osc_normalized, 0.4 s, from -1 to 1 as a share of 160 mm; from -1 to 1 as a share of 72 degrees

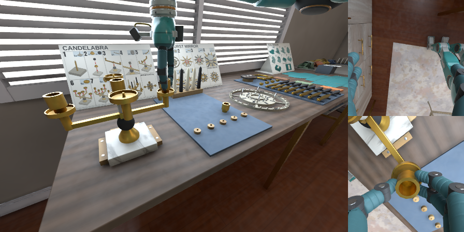R 498 -233 176, 0 0 -100, 78 -62 0, 21, tips 0 -19 144, 12 20 146, -12 19 146. L 221 468 396, 0 0 -100, 0 -100 0, 126, tips 0 75 145, 12 -74 147, -12 -74 147. Base. Head -34 30. Camera 182 -50 277, 72 -48 -50, -56 -83 0

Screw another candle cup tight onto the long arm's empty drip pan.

[0.000, 0.005, 0.000, 0.002, 0.005, -0.251, 0.89, 0.000, 0.000, 0.000, 0.000, 0.000, 0.000, 0.000, 0.000, 0.000, 0.000, 0.000, 0.000, 0.000, 0.000, 0.000, -1.00, 0.000, 0.000, 0.000, 0.000, 0.000, 0.000, 0.000, 0.000, 0.000, 0.000, 0.000, 0.000, 0.000, 0.000]
